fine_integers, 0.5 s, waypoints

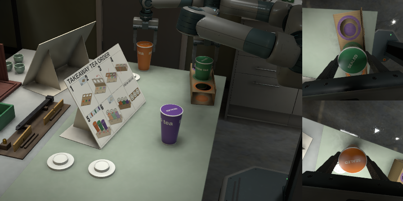R 805 -196 923, 0 1 -100, -97 -22 0, 90. L 467 -87 929, 0 0 -100, -98 -22 0, 90. Base. Camera 268 1657 1712, 22 -84 -50, -96 -28 5
80550,-19607,92347,-24525,19550,28,8995,46735,-8686,92927,-24499,19618,7,8959,0,0,0

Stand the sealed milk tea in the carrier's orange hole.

78069,-18248,96347,-24608,19551,85,8627,46983,-8822,92127,-24510,19634,30,11159,-14,71,2
